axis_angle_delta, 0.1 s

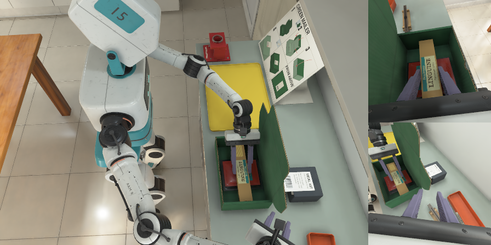R 554 -497 240, 43 55 -72, 79 -61 0, 40. L 496 -250 61, 0 -64 -77, -100 0 0, 50. Base. Camera 288 -706 1179, -1 53 -85, 100 -4 -4

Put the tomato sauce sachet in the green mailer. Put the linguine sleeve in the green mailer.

right position: 0.0 0.0 0.0
left position: -0.1 -0.1 -0.4; rotation: -0.82 -0.55 0.13 0.1; gripper: 7.2
base: 0.0 0.0 0.0
